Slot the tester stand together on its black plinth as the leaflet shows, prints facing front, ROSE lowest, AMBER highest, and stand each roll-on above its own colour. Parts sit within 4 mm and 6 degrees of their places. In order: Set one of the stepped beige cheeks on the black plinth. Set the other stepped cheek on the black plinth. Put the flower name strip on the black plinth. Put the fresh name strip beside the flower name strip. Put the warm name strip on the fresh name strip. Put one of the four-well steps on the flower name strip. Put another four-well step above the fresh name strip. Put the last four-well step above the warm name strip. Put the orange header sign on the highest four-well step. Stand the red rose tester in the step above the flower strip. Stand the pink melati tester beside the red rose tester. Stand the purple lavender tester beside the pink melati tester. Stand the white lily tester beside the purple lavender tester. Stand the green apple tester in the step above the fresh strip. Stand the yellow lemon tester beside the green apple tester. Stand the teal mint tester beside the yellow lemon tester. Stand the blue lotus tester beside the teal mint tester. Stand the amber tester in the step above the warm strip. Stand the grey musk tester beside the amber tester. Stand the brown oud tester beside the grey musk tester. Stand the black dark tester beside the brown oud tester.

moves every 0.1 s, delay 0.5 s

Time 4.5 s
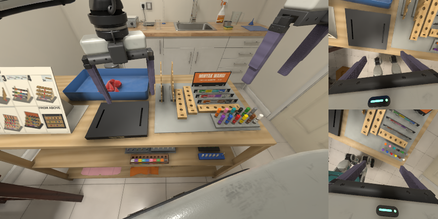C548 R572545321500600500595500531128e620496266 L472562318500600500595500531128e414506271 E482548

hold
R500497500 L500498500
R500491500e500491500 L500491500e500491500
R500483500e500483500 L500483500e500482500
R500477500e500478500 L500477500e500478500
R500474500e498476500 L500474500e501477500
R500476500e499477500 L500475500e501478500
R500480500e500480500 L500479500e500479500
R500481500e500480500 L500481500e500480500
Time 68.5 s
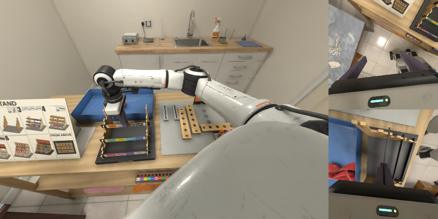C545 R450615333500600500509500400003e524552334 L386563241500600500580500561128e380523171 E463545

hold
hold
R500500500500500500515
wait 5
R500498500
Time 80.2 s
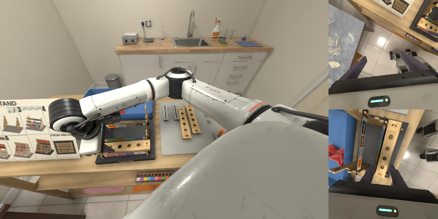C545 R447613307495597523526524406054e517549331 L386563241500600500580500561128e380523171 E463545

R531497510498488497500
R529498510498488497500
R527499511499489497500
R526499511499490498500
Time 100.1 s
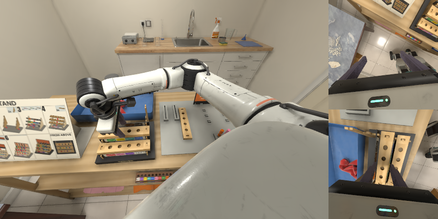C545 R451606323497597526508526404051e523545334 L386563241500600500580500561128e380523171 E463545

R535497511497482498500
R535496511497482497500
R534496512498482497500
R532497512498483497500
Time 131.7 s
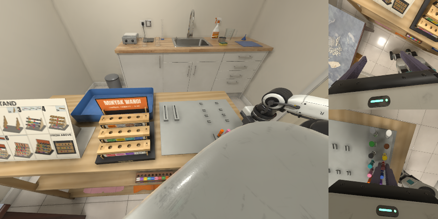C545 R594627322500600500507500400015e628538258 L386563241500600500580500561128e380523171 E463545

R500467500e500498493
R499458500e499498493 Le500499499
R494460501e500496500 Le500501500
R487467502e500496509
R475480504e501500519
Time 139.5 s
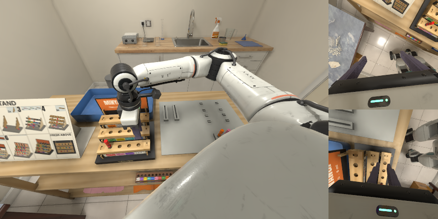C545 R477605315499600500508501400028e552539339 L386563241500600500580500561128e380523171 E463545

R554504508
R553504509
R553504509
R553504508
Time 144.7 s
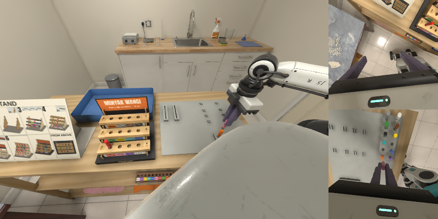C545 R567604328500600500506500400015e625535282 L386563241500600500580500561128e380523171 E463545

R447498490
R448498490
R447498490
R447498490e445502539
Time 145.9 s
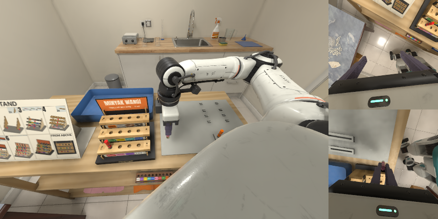C545 R497602315501600499508499400015e568541337 L386564241500600500580500561128e380524171 E463545

R447506496
R449506497
R456506498
R465507500501499501500
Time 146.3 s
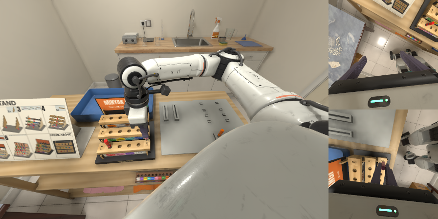C545 R473600311501600499508499400015e543540339 L386563241500600500580500561128e380523171 E463545

R479511501
R491515501
R498512501
hold
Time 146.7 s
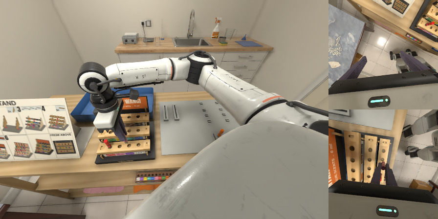C545 R452603309501600499508499400015e522541334 L386563241500600500580500561128e380523171 E463545

hold
R500500500
hold
hold
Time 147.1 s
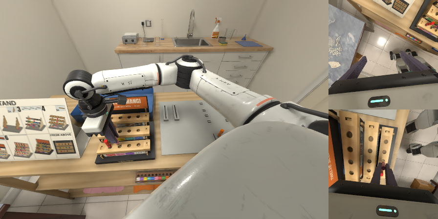C545 R446608309500600500508500400015e517543332 L386563241500600500580500561128e380523171 E463545

hold
R500501500
R501503500
R501505501
R500505501
R500505500
R500506500
R500506500
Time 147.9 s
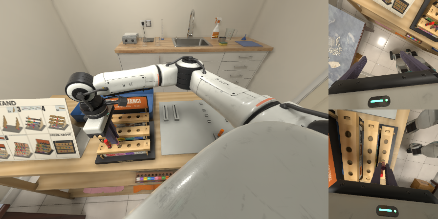C545 R446609309500600500509500400015e518543332 L386563241500600500580500561128e380523171 E463545

R500505500
R500505499
R500506500
R500504500
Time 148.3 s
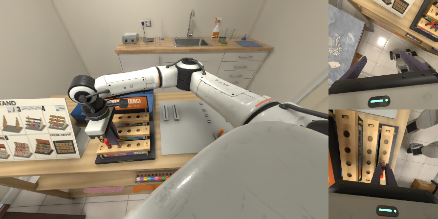C545 R446611310500600500509500400015e518545332 L386563241500600500580500561128e380523171 E463545

R500502500
hold
hold
R500500500499500500510
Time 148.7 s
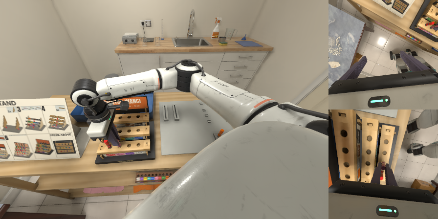C545 R446614310500600500509500400015e518546332 L386563241500600500580500561128e380523171 E463545

hold
hold
hold
hold
hold
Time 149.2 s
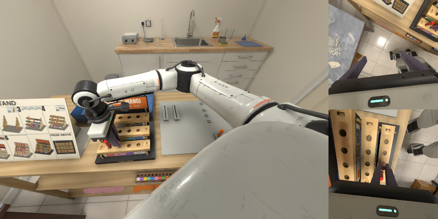C545 R446614310500600500509500400015e518546332 L386563241500600500580500561128e380523171 E463545

R500495500
R500485500
R502477501
R507474502
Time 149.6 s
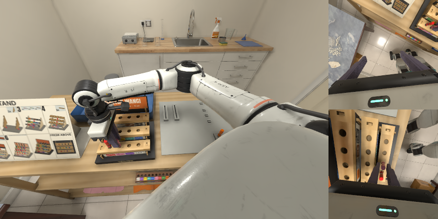C545 R446614310500600499509499400025e518546332 L386563241500600500580500561128e380523171 E463545

R518481504
R532493506
R545502509500500500503
R551506510
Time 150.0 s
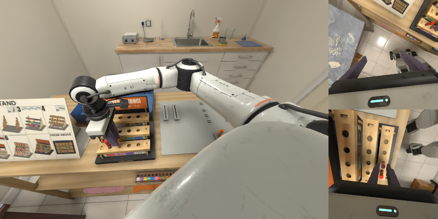C545 R446608310500600499508499400025e518543332 L386563241500600500580500561128e380523171 E463545

R554507510
R555507510
R555506509500501499500
R555505509
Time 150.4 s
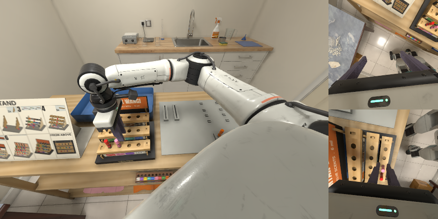C545 R459604312499600500509500400025e531542337 L386563241500600500580500561128e380523171 E463545

R555505509e558495490
R555505508
R555505507
R555505507
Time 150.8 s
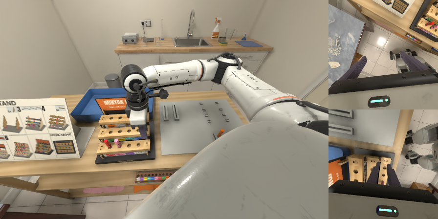C545 R483607317499600500508500400028e556543339 L386563241500600500580500561128e380523171 E463545

R555505506
R555505505
R555505504
R555505504500501499500
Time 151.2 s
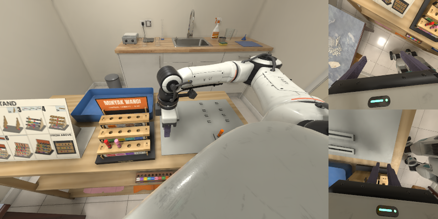C545 R507609320499600500508500400028e582542332 L386563241500600500580500561128e380523171 E463545

R555504502
R555504500
R555503498e527489442
R555501496e522490440
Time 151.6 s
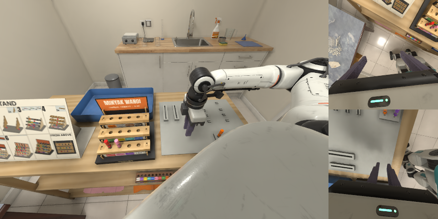C545 R531611323499600500508500400028e607539315 L386563241500600500580500561128e380523171 E463545

R550500494e514490446
R542502494e508491456
R530508495e504495471
R516514498
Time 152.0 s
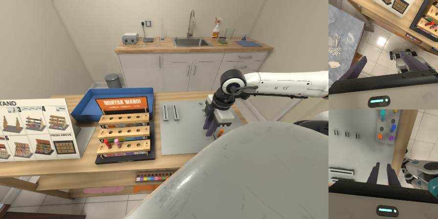C545 R556613323499600500507500400028e622533290 L386563241500600500580500561128e380523171 E463545

R507515500
R502508500
R500502500
hold
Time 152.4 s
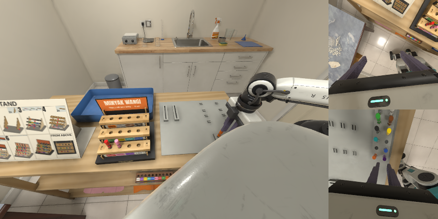C545 R574615321499600500507500400028e627530270 L386564241500600500580500561128e380523171 E463545

hold
hold
hold
hold
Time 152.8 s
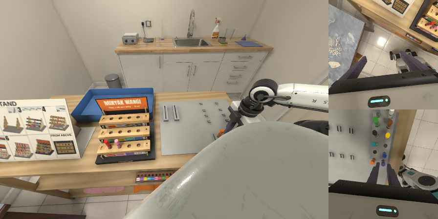C545 R576619321500600500507500400028e627530270 L386564241500600500580500561128e380523171 E463545

R500507500
R500513500
R500517500
R500517500
R500513500
R500507500
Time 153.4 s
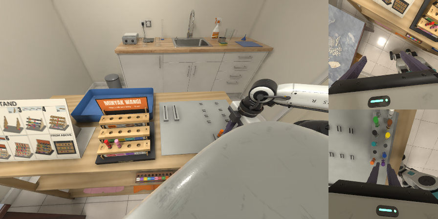C545 R576620321500600500507500400028e627530270 L386564241500600500580500561128e380523171 E463545

hold
R500501500
R500500500500500500472
hold
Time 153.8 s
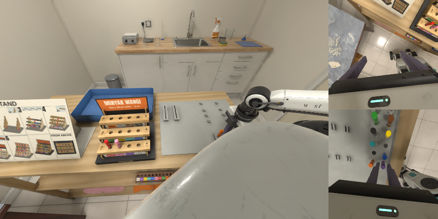C545 R576627320500600500507500400028e626530274 L386564241500600500580500561128e380523171 E463545

hold
hold
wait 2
R500499500
R500491500e501502494
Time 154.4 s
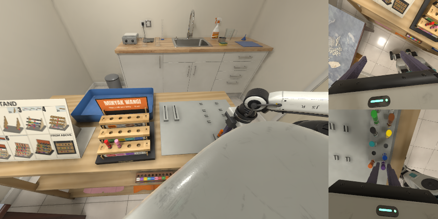C545 R576628321500600500507500400028e626530274 L386564241500600500580500561128e380523171 E463545

R499482500e502502490
R496475501
R490474502
R476481504
R462490506
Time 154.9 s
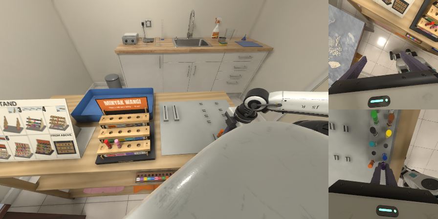C545 R576627320500600500507500400015e626530273 L386564241500600500580500561128e380524171 E463545

R454493507
R450493506
R449491503
R449489500
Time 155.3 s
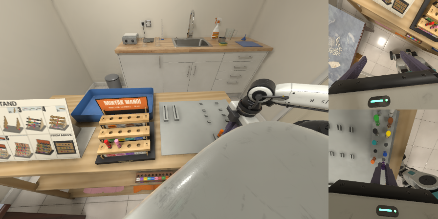C545 R572617321500600500507500400015e626530275 L386563241500600500580500561128e380523171 E463545

R450487498
R450487497
R450488497
R450488496e453505542
